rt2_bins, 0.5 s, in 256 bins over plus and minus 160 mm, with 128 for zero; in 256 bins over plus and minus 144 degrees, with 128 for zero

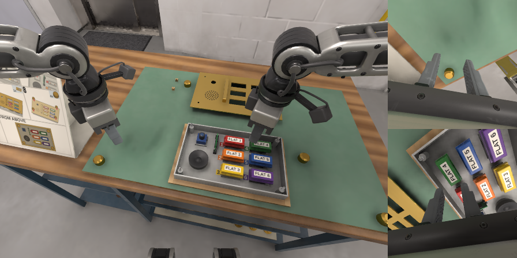R 375 -155 85, 0 0 -100, -87 50 0, 29. L 373 196 88, 0 0 -100, -85 -53 0, 40. Base. Head 0 53. Camera 114 0 450, 60 0 -80, 0 -100 0

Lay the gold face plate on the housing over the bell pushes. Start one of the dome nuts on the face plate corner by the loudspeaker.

0 232 153 128 128 128 88 188 99 164 112 128 128 151 163 128 128 128 128 128
